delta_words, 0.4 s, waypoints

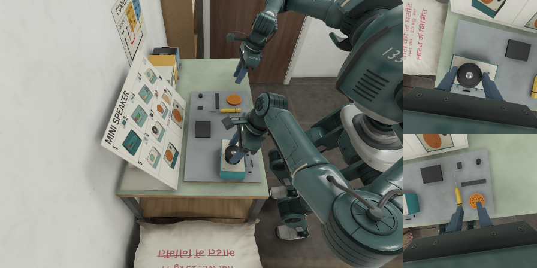R 126 518 688, -31 95 -1, -5 0 100, 31. L 86 564 376, -35 94 1, 5 0 100, 56. Base. Camera 1489, -2 78 62, 100 3 0

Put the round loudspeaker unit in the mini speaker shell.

R left 1 tipaway 0 open 1 L left 1 down 9 away 1 cw 1 close 10 B499500500
